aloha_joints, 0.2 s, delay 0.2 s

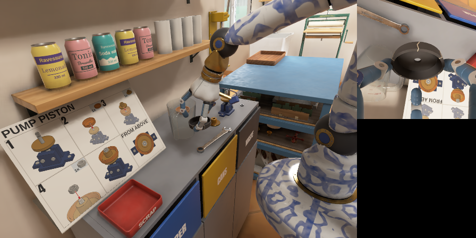R joints 31 -10 44 124 13 42 -75, 434 124 163, 35 12 -93, 13 98 18, 66, tips 0 -47 146, 41 26 147, -24 14 143. Torso joints 511. Base. Camera 62 588 485, 61 -64 -48, -75 -66 -8
[0.536, -0.176, 0.767, 2.160, 0.227, 0.737, -1.302, 0.46, 0.000, -0.047, 0.146, 0.041, 0.026, 0.147, -0.024, 0.014, 0.143, 0.511, 0.000, 0.000, 0.000]

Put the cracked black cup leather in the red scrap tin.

[0.436, 0.005, 0.991, 2.105, -0.014, 0.638, -1.023, 0.36, 0.000, -0.033, 0.144, 0.028, 0.007, 0.143, -0.024, 0.013, 0.143, 0.511, 0.000, 0.000, 0.000]
